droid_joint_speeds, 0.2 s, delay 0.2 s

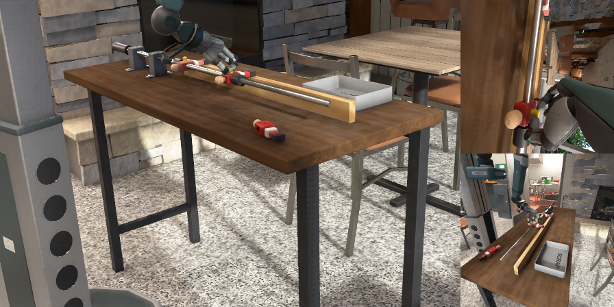R joints 25 77 119 -71 -59, 464 -211 76, 22 -67 -70, 95 31 0, 6, tips 17 32 105, 18 63 107, 6 43 74. Torso joints 900. Base. Camera -785 -1286 442, 70 62 -34, 65 -76 -6

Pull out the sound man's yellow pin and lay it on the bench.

[0.00, -0.01, 0.01, 0.00, 0.00, 0.89, -0.005, -0.034, 0.016, -0.008, 0.040, 0.018, 0.000, 0.000, 0.008, -0.002, 0.000, 0.000, 0.00]
